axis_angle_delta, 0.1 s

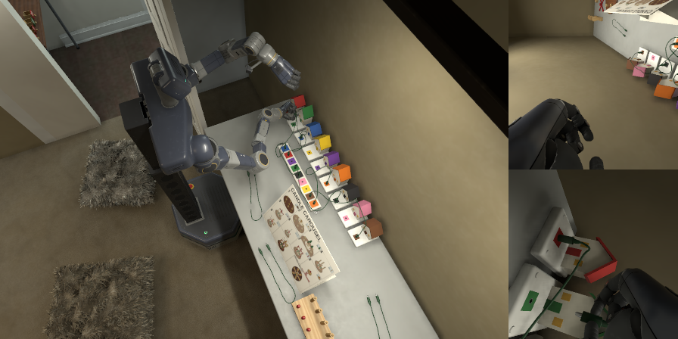R 654 73 109, 75 -39 -54, 46 89 1, 1, tips 18 34 106, 19 56 108, 7 45 63, -11 43 56, -22 41 51. L 559 -48 553, 77 -6 -64, 8 100 0, 11, tips 17 -28 106, 18 -65 108, 6 -43 75, -10 -40 66, -22 -39 60. Base. Camera 76 -867 1607, 14 42 -89, 93 -37 -3

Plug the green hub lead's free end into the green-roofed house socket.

right position: -0.1 -0.1 -0.1; rotation: 0.04 0.51 0.86 0.1; gripper: 0.0; thumb: 0.0 0.3 -0.1; index: 0.1 -0.2 -0.1; middle: 0.0 0.0 0.0; ring: 0.0 0.0 0.0; little: 0.1 -0.1 0.1
left position: 0.0 0.0 0.0; gripper: 1.1; thumb: 0.0 0.0 0.0; index: 0.0 0.0 0.0; middle: 0.0 0.0 0.0; ring: 0.0 0.0 -0.1; little: 0.0 0.0 0.0
base: 0.0 0.0 0.0
